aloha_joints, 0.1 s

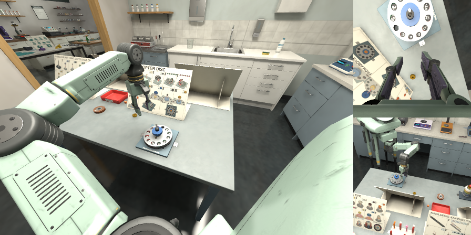R joints -27 110 77 88 69 103 109, 714 -180 148, -1 0 -100, -10 99 0, 44. Torso joints 613. Base. Head -34 40. Camera 226 -48 492, 63 -43 -64, -56 -83 0
[-0.478, 1.922, 1.349, 1.536, 1.210, 1.791, 1.899, 0.37, 0.613, 0.000, 0.000, 0.000, -0.600, 0.700]

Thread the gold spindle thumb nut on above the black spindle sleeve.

[-0.416, 1.894, 1.406, 1.365, 1.281, 1.786, 2.029, 0.37, 0.613, 0.000, 0.000, 0.000, -0.600, 0.700]
